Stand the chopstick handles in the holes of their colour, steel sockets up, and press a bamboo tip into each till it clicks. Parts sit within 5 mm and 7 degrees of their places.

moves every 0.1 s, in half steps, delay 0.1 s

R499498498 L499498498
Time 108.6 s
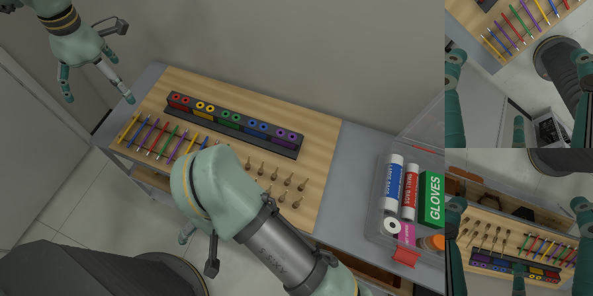C563 R492630274500600500417500555142t500418647i571541647m429541647e535587222 L426607348500600500583500444142t500582647i571459647m429459647e359565332

B503499501
B510495504
B520489508
B530485511
B538481514
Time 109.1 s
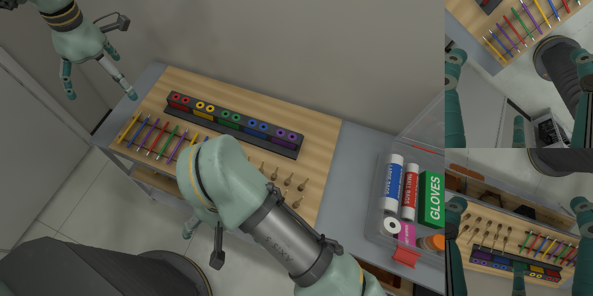C563 R495630279501600500416500554142t500418647i571541647m429541647e539587226 L428607351501600500584500446142t500582647i571459647m429459647e362565334

B544478516
B547477518
B547477518
L492494492 B545478517
B540480515
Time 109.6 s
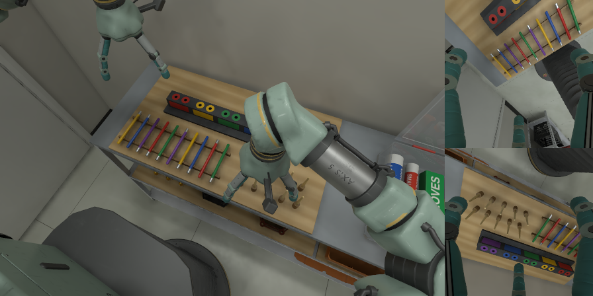C563 R515631299500600500413500549142t500418647i571541647m429541647e560588247 L444608367500600500587500451142t500582647i571459647m429459647e377565344

B534483513
B525487510
B516492506
hold
hold
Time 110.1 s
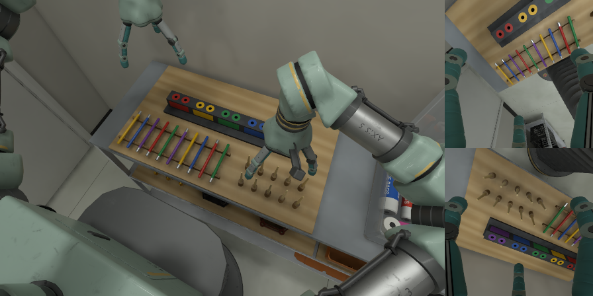C563 R526631311500600500411500546142t500418647i571541647m429541647e574587263 L452608376499600500589500454142t500582647i571459647m429459647e386564352

hold
hold
hold
hold
hold
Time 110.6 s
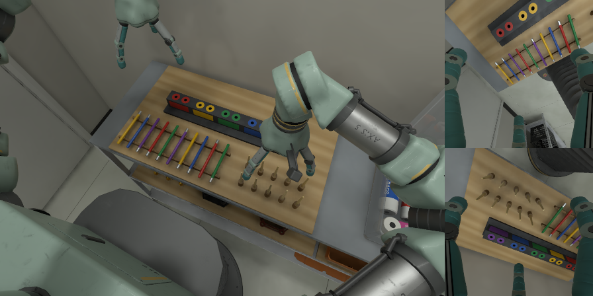C563 R525630311500600500411500545142t500418647i571541647m429541647e574587263 L451607376500600500589500454142t500582647i571459647m429459647e386565352

hold
hold
hold
hold
hold
